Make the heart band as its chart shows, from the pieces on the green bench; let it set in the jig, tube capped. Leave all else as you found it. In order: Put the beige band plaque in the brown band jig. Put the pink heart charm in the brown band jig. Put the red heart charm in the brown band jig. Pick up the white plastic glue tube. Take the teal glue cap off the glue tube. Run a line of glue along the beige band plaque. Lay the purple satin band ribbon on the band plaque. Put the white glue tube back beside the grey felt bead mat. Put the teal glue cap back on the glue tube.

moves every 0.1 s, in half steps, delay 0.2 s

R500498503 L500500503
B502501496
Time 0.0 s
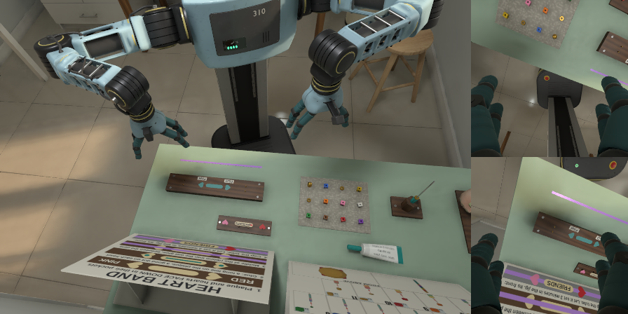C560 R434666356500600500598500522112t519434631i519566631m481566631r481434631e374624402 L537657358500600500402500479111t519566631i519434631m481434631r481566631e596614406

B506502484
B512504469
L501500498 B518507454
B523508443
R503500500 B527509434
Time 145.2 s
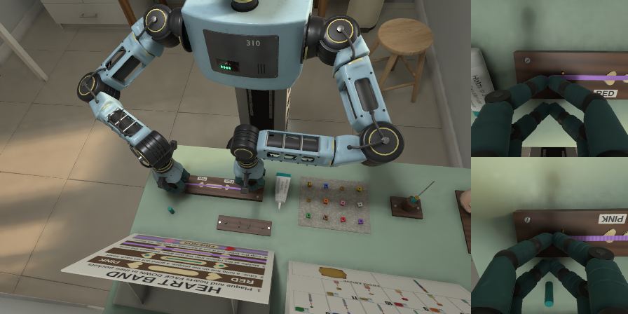C560 R434709345500600500599500484000t518496632i519510632m481505632r481494632e383658401 L492709345500600500401500516000t519505632i519490632m481495632r481506632e568655339

hold
hold
hold
hold
hold
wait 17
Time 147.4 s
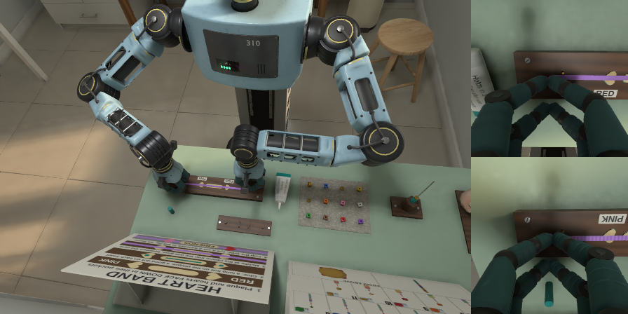C560 R434709345500600500599500484000t518496632i519510632m481505632r481494632e383658401 L492709345500600500401500516000t519505632i519490632m481495632r481506632e568655339

hold
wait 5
R497500503t500510495m500486493 L504500501m500515493
R495500503t500506497i500488495m500491495r500510495 L507500501t500494497i500512495m500510495r500491495
R492498504t500496499i500498498m500502498r500498498 L510500500t500503499i500501498m500498498r500502498
R490498502t500495499i500500499m500504499r500496499 L510498500t500505499i500499499m500495499r500504499
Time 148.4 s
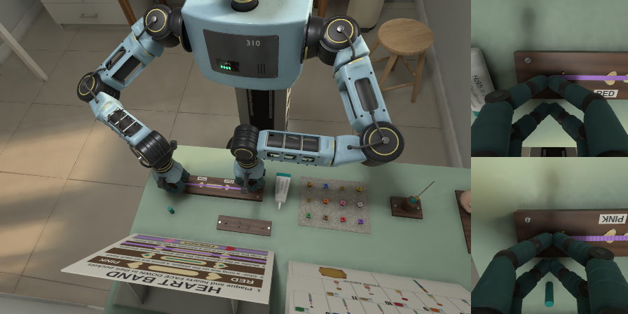C560 R434709345500600500599500484000t518496632i519510632m481505632r481494632e383658401 L492709345500600500401500516000t519505632i519490632m481495632r481506632e568655339

R490498502t500487500i500508499m500511500r500489500 L510498500t500512500i500491500m500489500r500511500
R490500502t500493500i500505499m500506500r500495500 L510498500t500507500i500494500m500494500r500506500
R492500504t500490500i500510500m500511500r500490500 L510500500t500510500i500490500m500490500r500510500
R492498504 L510498500t500506500i500494500r500507500
R495486503 L508488499t500504500
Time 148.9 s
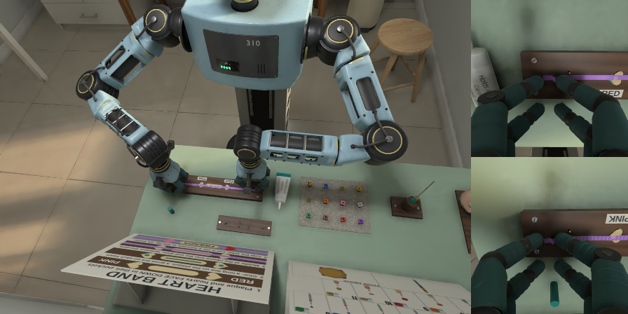C560 R432709345500600500599500484013t518485631i519515631m481514631r481486631e382658403 L494709344500600500401500516014t519515631i519485631m481486631r481514631e570654339

R496474502i500502500 L507474501500496500500
R501458496500498500500e496480489 L508460499500480500500
R504448485500492500500t500499500i500501500m500501500r500498500 L512450497499458502500
R506442464500466500500 L519450492497426500500
R511444442500436500500 L524456489496398502500t500506500i500494500m500494500r500506500
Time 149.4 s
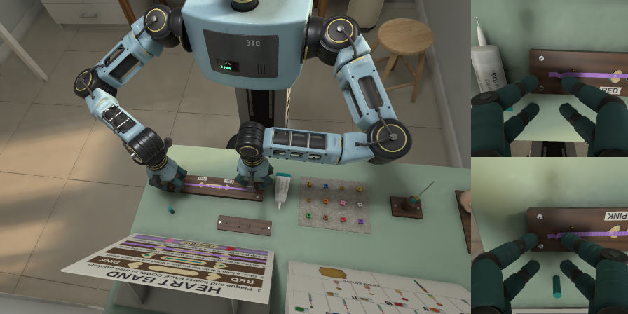C560 R431704345500600500599500485025t518479631i519521631m481521631r481480631e381656403 L496705344500600500401500511024t519521631i519480631m481480631r481520631e572653339

R515456427500412500500 L528468487495378503500t500511500i500488500m500488500r500511500
R515474420500398500500 L531476487495370506500t500510500r500510500
R516492423499392502500 L533484485495368506500
R514508429499392502500 L534488486497368507500r500503500
R510520446497406500500 L531492487497368507500i500499500m500499500e533500513
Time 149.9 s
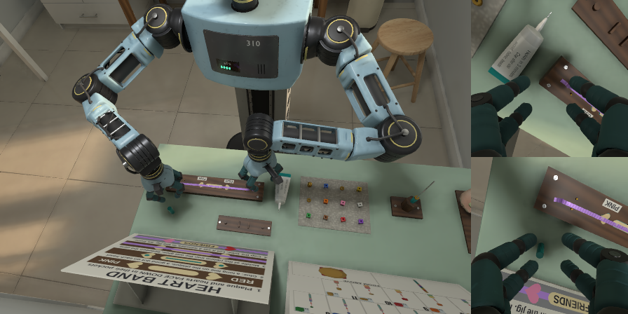C560 R433696332500600501594499533027t518479631i519521631m481521631r481478631e385652393 L501697341499600496419496441045t519531631i519470631m481470631r481530631e576652340

R507528462497424500500 L531494487497368510500
R503524480497452500500 L531496487497368510500
L531498487497368510500
L531502487498368512500
L528506487497368513500
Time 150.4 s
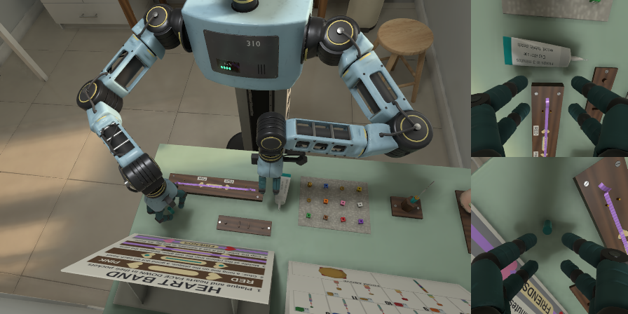C560 R435700323500600500563500578027t518479631i519521631m481521631r481478631e391651386 L507696338498600492498492400047t519532631i519468631m481468631r481531631e583652344

L528510487497368516500
L527514488497368516500
L523520490497376516500
L521526493499392514500
L512522497498426512500
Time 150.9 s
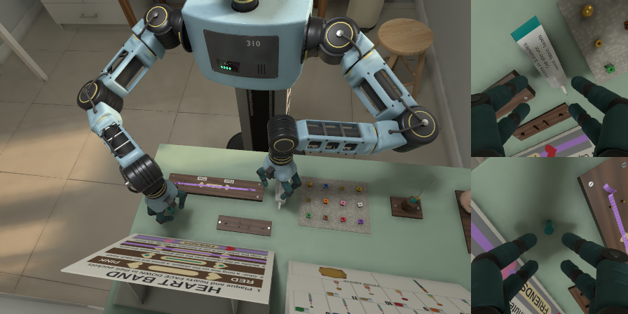C560 R435700323500600500561500579027t518479631i519521631m481521631r481478631e391651386 L513698335497599488579495438047t519532631i519468631m481468631r481532631e589655348

hold
L502504501499484502500
hold
L499498502500498500500
hold
